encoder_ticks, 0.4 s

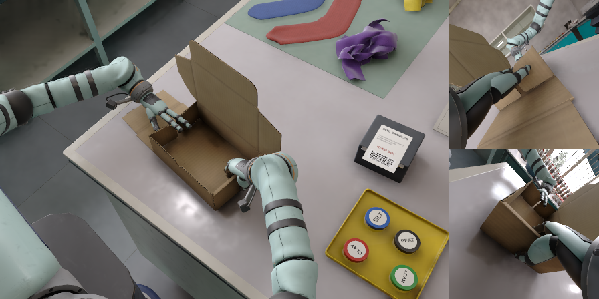R joints 61 48 -59 91 112 -63 -23, 496 -91 22, 1 5 -100, 13 99 5, 21, tips 12 31 103, 18 64 104, 3 66 104. L joints 37 43 -30 73 145 -81 -54, 491 167 -1, -8 -54 -84, -17 84 -52, 40, tips 58 -74 73, 27 -122 79, 4 -130 84. Torso joints 250. Base. Camera 140 -480 924, 37 44 -82, 71 -70 -6
2739,2599,1379,3085,3317,1334,1792,21,12,31,103,18,64,104,3,66,104,2472,2542,1707,2876,3694,1127,1431,40,58,-74,73,27,-122,79,4,-130,84,250,0,0,2048

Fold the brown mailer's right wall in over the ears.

2742,2592,1372,3078,3312,1332,1794,6,18,66,83,17,41,99,3,58,102,2474,2541,1701,2873,3686,1128,1434,38,57,-74,73,32,-119,79,2,-129,86,249,0,0,2048
